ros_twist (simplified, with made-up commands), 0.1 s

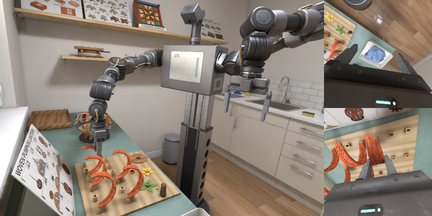R 639 -118 166, 2 -1 -100, -36 -93 0, 36. L 432 430 443, 0 0 -100, 0 100 0, 110. Base. Camera 1082 578 598, -77 -59 -25, -62 78 7

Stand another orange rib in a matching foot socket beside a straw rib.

right_twist: {linear: {x: -0.002, y: 0.003, z: 0.162}, angular: {x: 0.00, y: 0.00, z: 0.00}}
right_gripper: {position: 0.000}
left_twist: {linear: {x: 0.000, y: 0.000, z: 0.000}, angular: {x: 0.00, y: 0.00, z: 0.00}}
left_gripper: {position: 0.110}
cmd_vel: {linear: {x: 0.000, y: 0.000}, angular: {z: 0.00}}
